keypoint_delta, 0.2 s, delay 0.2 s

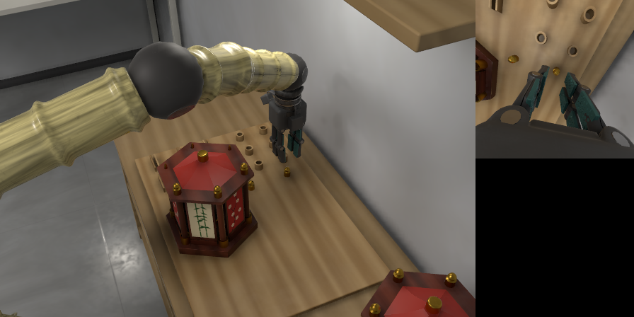R 83 870 1052, -1 100 -1, 90 1 43, 32. Base. Camera 974, -3 65 76, 100 5 0

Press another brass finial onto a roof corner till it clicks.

R501518502502501501502500501 B500500500
